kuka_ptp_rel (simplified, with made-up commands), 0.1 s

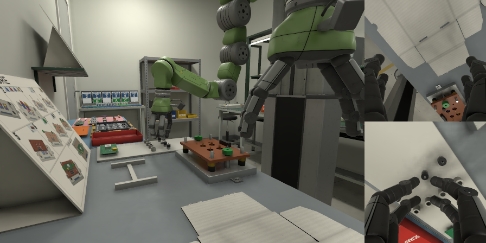R joints -9 -4 15 101 123 139 85, 442 -154 52, 6 -5 -100, 65 76 0, 16, tips 18 -16 146, 18 16 147, -18 16 146, -18 -16 147. L joints 32 -24 78 62 114 155 -132, 404 398 174, 0 0 -100, 83 -56 0, 126, tips 18 74 147, 18 -74 147, -18 -74 147, -18 74 147. Torso joints 765. Base. Camera 661 585 228, -38 -91 -16, -92 39 -1

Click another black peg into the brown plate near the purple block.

R: PTP_REL {A1 0.05, A2 0.25, A3 -0.80, A4 -0.24, A5 1.10, A6 -1.50, A7 1.07}
R: GRIP(21.7)
R: SET_thumb({thumb_x 0.0, thumb_y -1.6, thumb_z 0.5})
R: SET_index({index_x 0.0, index_y 1.5, index_z 0.0})
R: SET_middle({middle_x 0.0, middle_y 1.9, middle_z 0.5})
R: SET_ring({ring_x 0.0, ring_y -2.0, ring_z 0.0})
